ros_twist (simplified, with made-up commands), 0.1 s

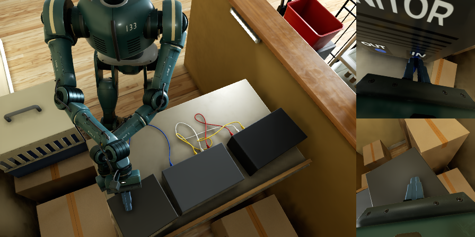R 707 56 926, 71 12 -70, 18 -98 0, 0. L 641 10 785, 55 31 -77, 49 -87 0, 11. Base. Camera 853 163 1834, -47 7 -88, 4 100 6

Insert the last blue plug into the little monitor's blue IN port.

right_twist: {linear: {x: 0.000, y: 0.000, z: 0.000}, angular: {x: 0.00, y: 0.00, z: 0.00}}
right_gripper: {position: 0.000}
left_twist: {linear: {x: 0.000, y: 0.000, z: 0.000}, angular: {x: -0.03, y: 0.00, z: 0.01}}
left_gripper: {position: 0.022}
cmd_vel: {linear: {x: 0.000, y: 0.000}, angular: {z: 0.00}}
